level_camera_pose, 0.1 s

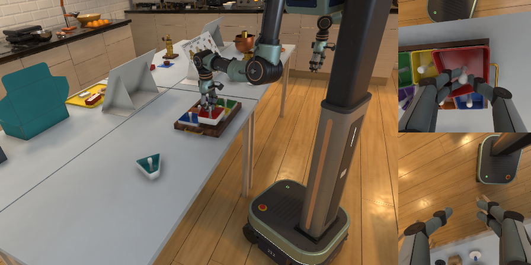R 602 514 1412, 0 100 0, -72 0 -70, 44, tips 0 -31 145, 12 30 147, -12 30 146. L 7 570 1130, 4 100 3, -56 5 -82, 8, tips 0 13 145, 12 -13 147, -12 -12 146. Base. Camera 686, -4 53 85, 100 7 0
R650628603500600500428500430044t500500500i500500500m500500500 L502643532504600503444505418008t500500500i500500500m500500500 B500500500

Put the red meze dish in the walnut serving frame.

R650628603500600500428500430045 L502643533504600502444504417000t500494497i500507497m500504498
